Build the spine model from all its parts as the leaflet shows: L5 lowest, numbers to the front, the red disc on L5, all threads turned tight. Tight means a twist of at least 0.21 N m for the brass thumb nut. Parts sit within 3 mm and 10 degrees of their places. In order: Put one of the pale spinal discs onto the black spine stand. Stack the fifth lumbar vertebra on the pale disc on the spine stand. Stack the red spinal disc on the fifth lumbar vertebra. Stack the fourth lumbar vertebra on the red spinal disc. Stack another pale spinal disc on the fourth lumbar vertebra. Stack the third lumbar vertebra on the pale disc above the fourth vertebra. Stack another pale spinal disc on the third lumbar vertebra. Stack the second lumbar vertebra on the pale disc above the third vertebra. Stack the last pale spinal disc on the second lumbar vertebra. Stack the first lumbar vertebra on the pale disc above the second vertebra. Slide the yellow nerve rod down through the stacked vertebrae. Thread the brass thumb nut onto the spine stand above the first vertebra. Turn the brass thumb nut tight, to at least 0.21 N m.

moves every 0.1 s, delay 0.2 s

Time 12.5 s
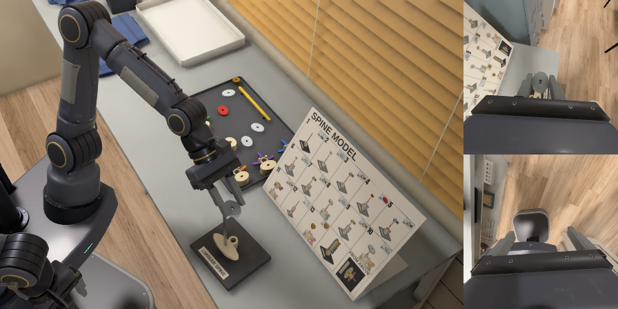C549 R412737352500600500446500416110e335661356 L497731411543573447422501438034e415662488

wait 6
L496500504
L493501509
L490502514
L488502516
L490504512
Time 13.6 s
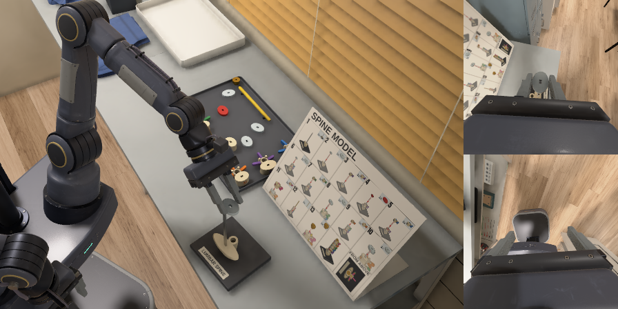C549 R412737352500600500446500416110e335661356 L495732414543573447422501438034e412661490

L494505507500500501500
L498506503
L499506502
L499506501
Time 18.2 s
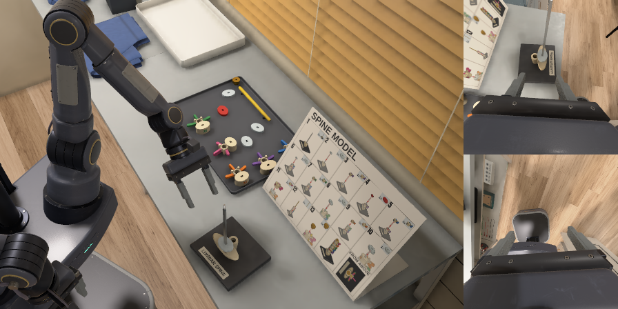C549 R412738352500600500446500416110e335661356 L478763442539574445418500443063e406658481

L523503546500505501500e514518556
L528507543500504501500e516526564
L533511541501503500500
L536513538501503500500
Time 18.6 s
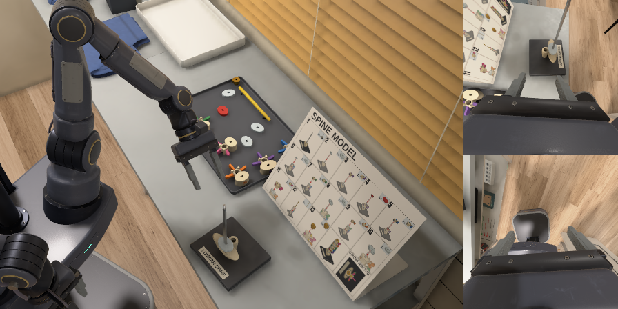C549 R411737352500600500446500416110e335661356 L485763457534574442414500448063e411665501

L536515534501503500500
L538517534501502500500
L538518532501502500500
L539520531501502500500
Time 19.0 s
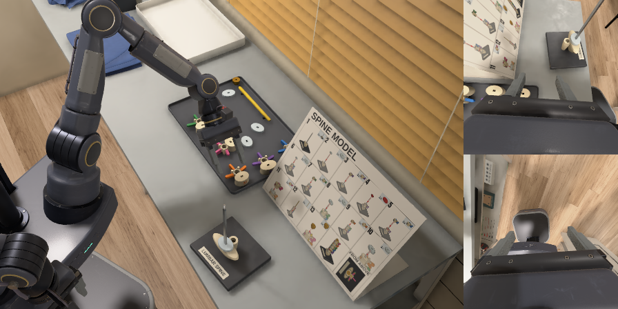C549 R412737352500600500446500416110e335661356 L499768471532574441412499452063e419675515

L537520528500502499500e528537518
L535520526500502499500e527537515
L529521522e523533510
L521522515e519528507
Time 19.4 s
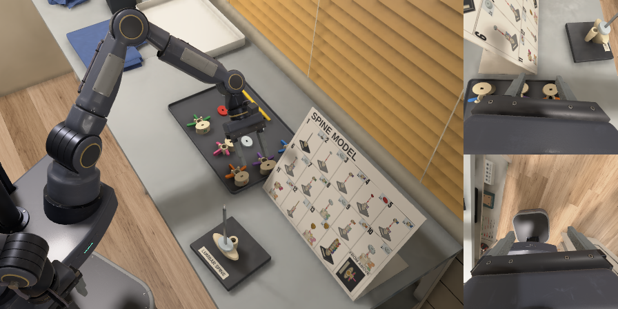C549 R412737352500600500446500416110e335661356 L517778486529574440411499455063e435694525

L511520508501500500500e512520505
L503512503e506511503
L500507501e502505501
hold
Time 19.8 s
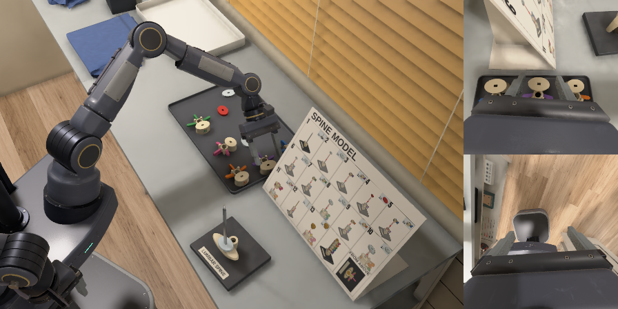C549 R412737352500600500446500416110e335661356 L525787491528575440410499456063e441703527

L499500499
hold
hold
L498503500
L497509499
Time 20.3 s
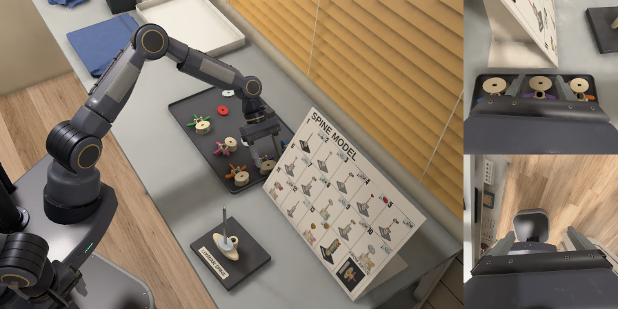C549 R412737352500600500446500416110e335661356 L525788491529575441410500456063e441704527

L498515499
L499518500
L499514500
L498509499500500499500
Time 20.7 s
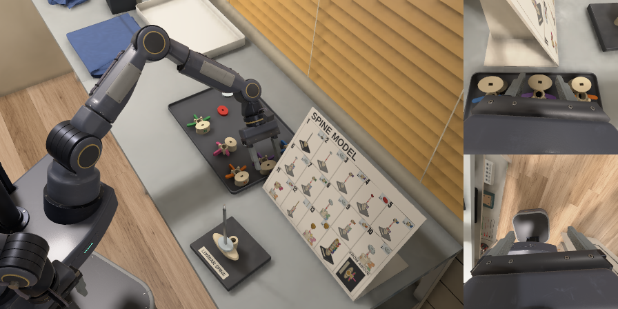C549 R412737352500600500446500416110e335661356 L525793491529575441410499456063e442707528

L499503499
L499501500
hold
hold
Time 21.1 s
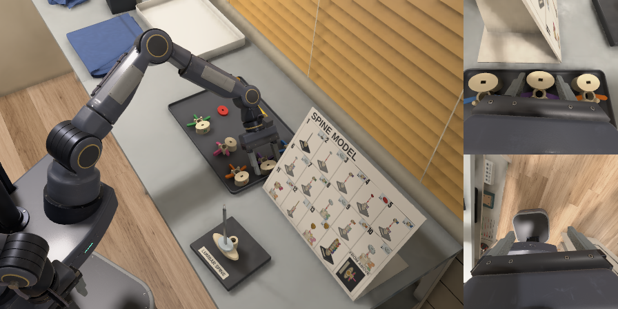C549 R412737352500600500446500416110e335661356 L525797491529575441410500456063e443709529

hold
L499499500500500500494
L499499500
hold
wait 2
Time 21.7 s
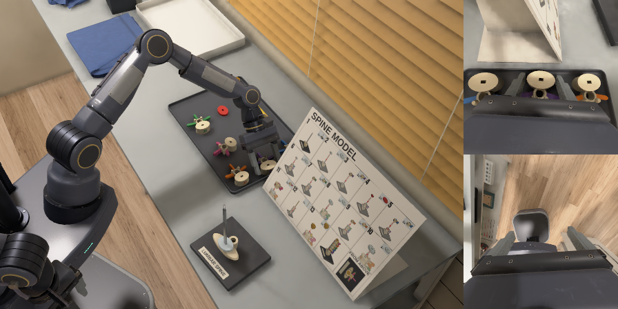C549 R412737352500600500446500416110e335661356 L525797491529575440410500456063e443709529

L499499499500500500494
hold
L498499500500500500494
hold
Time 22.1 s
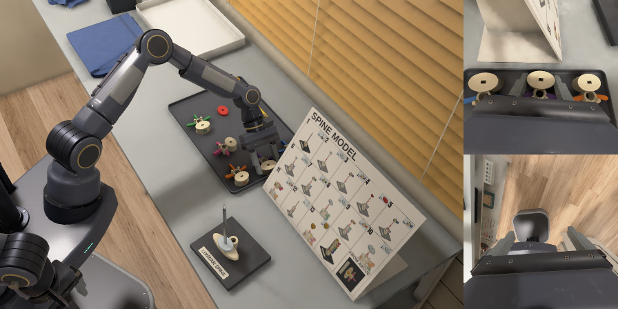C549 R412737352500600500446500416110e335661356 L525797491529575441410500456053e443709529

hold
L499498499
L499493499
L498487499
L495476497500501500500
L491466493500503500500
